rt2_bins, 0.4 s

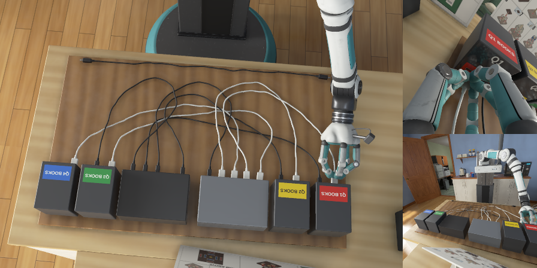R 726 390 71, 92 -2 -39, -15 -94 -30, 9, tips 0 -12 142, 9 -4 141, 4 7 140, -4 17 144, -13 -11 144. Base. Camera 1075 31 1412, -31 -2 -95, -7 100 0

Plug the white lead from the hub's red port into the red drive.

0 128 128 128 128 128 128 231 128 119 133 140 125 136 135 138 136 120 138 136 116 124 136 128 128 128
